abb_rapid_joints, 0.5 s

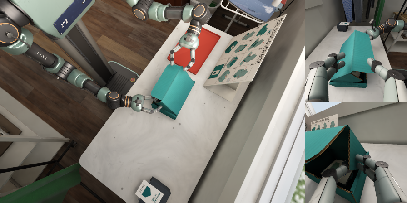R joints -6 -4 98 55 -31 34, 590 -115 118, 87 43 -23, 42 -90 -11, 0, tips 0 -9 146, 12 6 145, -12 7 146. L joints 31 7 79 67 -98 15, 583 89 218, 6 -86 -51, -100 -3 -6, 52, tips 0 35 146, 12 -34 147, -12 -34 147. Torso joints 702. Base. Camera 683 -278 853, -18 22 -96, 86 51 -4
T_ROB_R: MoveAbsJ [-5.8,-4.1,97.9,55.4,-30.8,34.1], vmax, fine, tool0;
T_ROB_R: g_MoveTo 0.0;
T_ROB_R: Set_thumb [0.0,-9.3,145.9];
T_ROB_R: Set_index [11.5,5.9,145.3];
T_ROB_R: Set_middle [-11.5,6.7,146.0];
T_ROB_L: MoveAbsJ [31.3,7.3,79.1,67.1,-98.1,14.7], vmax, fine, tool0;
T_ROB_L: g_MoveTo 52.3;
T_ROB_L: Set_thumb [0.0,35.4,145.6];
T_ROB_L: Set_index [11.5,-33.8,147.0];
T_ROB_L: Set_middle [-11.5,-34.1,146.6];
Set_torso [702.3];
Set_base [0.0,0.0,0.0];

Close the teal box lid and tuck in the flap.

T_ROB_R: MoveAbsJ [-5.5,-3.8,97.4,55.9,-31.2,33.9], vmax, fine, tool0;
T_ROB_R: Set_thumb [0.0,11.7,133.9];
T_ROB_R: Set_index [11.5,-2.9,142.1];
T_ROB_R: Set_middle [-11.5,-8.0,139.7];
T_ROB_L: MoveAbsJ [34.5,2.3,74.7,61.0,-101.8,11.1], vmax, fine, tool0;
T_ROB_L: g_MoveTo 52.2;
T_ROB_L: Set_thumb [0.0,34.7,145.5];
T_ROB_L: Set_index [11.5,-33.2,147.0];
T_ROB_L: Set_middle [-11.5,-33.4,146.6];
Set_base [0.0,-0.1,0.0];
